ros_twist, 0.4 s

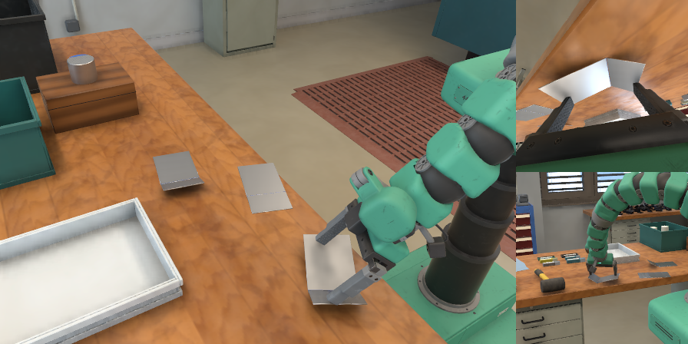R 705 118 39, 52 -28 -81, 48 88 1, 108. Camera 1044 432 555, -42 -67 -61, -86 51 4

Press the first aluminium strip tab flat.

twist: {linear: {x: 0.004, y: -0.005, z: 0.034}, angular: {x: 0.00, y: -0.04, z: -0.01}}
gripper: {position: 0.108}
